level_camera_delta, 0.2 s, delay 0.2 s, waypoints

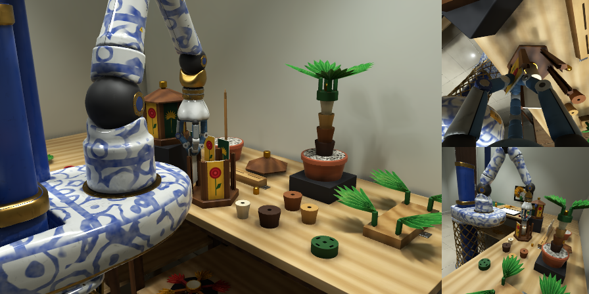R -85 347 1128, -3 100 -1, 95 3 -30, 0, tips 0 -9 146, 5 4 146, -6 4 146. Base. Camera 1247, -1 29 96, 100 2 0

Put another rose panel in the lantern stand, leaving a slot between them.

R499521500502499499500t500499500i501500500m499500500 B500500500
